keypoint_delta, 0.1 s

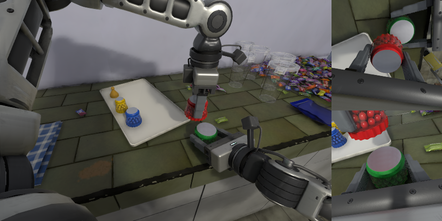R 116 330 310, -41 33 85, 90 0 43, 69. L 86 246 338, -1 100 1, -5 1 -100, 59. Base. Head 34 38. Camera 356, 0 61 79, 100 0 0

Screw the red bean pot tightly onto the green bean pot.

R500500500505500502495500497 L521497481494499504510500492 E499500
